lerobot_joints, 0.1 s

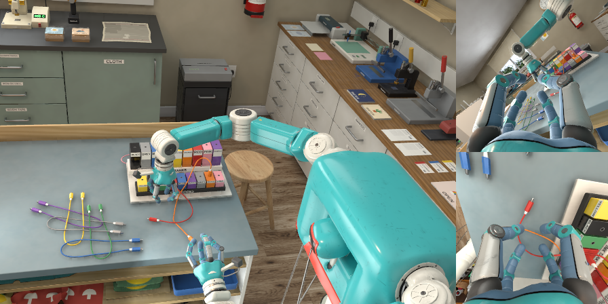R joints 49 68 -46 83 80 -89 149, 488 -452 103, -1 0 -100, -60 -80 1, 38, tips 0 -26 123, 26 0 123, 0 26 123, -26 0 123. L joints 57 19 -81 80 -140 -32 -70, 416 -153 184, 7 -96 26, -100 -8 0, 30, tips 0 21 123, 21 0 123, 0 -21 123, -22 0 123. Torso joints 519. Base. Camera 672 727 1123, -26 -78 -56, -96 23 12
{"right_j1.pos": 48.7, "right_j2.pos": 67.6, "right_j3.pos": -46.4, "right_j4.pos": 83.4, "right_j5.pos": 79.8, "right_j6.pos": -89.3, "right_j7.pos": 149.4, "right_grip.pos": 30, "right_thumb_x.pos": 0.0, "right_thumb_y.pos": -25.6, "right_thumb_z.pos": 123.0, "right_index_x.pos": 26.0, "right_index_y.pos": 0.0, "right_index_z.pos": 122.8, "right_middle_x.pos": 0.0, "right_middle_y.pos": 25.7, "right_middle_z.pos": 123.3, "right_ring_x.pos": -25.6, "right_ring_y.pos": 0.0, "right_ring_z.pos": 123.0, "left_j1.pos": 57.2, "left_j2.pos": 19.0, "left_j3.pos": -80.7, "left_j4.pos": 80.1, "left_j5.pos": -139.6, "left_j6.pos": -32.1, "left_j7.pos": -69.9, "left_grip.pos": 23, "left_thumb_x.pos": 0.0, "left_thumb_y.pos": 21.5, "left_thumb_z.pos": 122.8, "left_index_x.pos": 21.4, "left_index_y.pos": 0.0, "left_index_z.pos": 123.4, "left_middle_x.pos": 0.0, "left_middle_y.pos": -21.4, "left_middle_z.pos": 122.8, "left_ring_x.pos": -21.9, "left_ring_y.pos": 0.0, "left_ring_z.pos": 123.4, "t1.pos": 518.6, "forward.pos": 0.0, "left.pos": 0.0, "turn_left.pos": 0.0}

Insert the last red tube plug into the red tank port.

{"right_j1.pos": 47.1, "right_j2.pos": 64.6, "right_j3.pos": -46.7, "right_j4.pos": 82.2, "right_j5.pos": 77.1, "right_j6.pos": -87.2, "right_j7.pos": 162.2, "right_grip.pos": 30, "right_thumb_x.pos": 0.0, "right_thumb_y.pos": -26.0, "right_thumb_z.pos": 122.8, "right_index_x.pos": 25.3, "right_index_y.pos": 0.0, "right_index_z.pos": 122.7, "right_middle_x.pos": 0.0, "right_middle_y.pos": 25.8, "right_middle_z.pos": 123.2, "right_ring_x.pos": -25.7, "right_ring_y.pos": 0.0, "right_ring_z.pos": 122.9, "left_j1.pos": 57.2, "left_j2.pos": 19.0, "left_j3.pos": -80.7, "left_j4.pos": 80.1, "left_j5.pos": -139.6, "left_j6.pos": -32.2, "left_j7.pos": -69.8, "left_grip.pos": 23, "left_thumb_x.pos": 0.0, "left_thumb_y.pos": 21.6, "left_thumb_z.pos": 122.9, "left_index_x.pos": 21.6, "left_index_y.pos": 0.0, "left_index_z.pos": 123.4, "left_middle_x.pos": 0.0, "left_middle_y.pos": -21.6, "left_middle_z.pos": 122.7, "left_ring_x.pos": -22.0, "left_ring_y.pos": 0.0, "left_ring_z.pos": 123.4, "t1.pos": 518.6, "forward.pos": 0.2, "left.pos": 0.0, "turn_left.pos": 0.0}
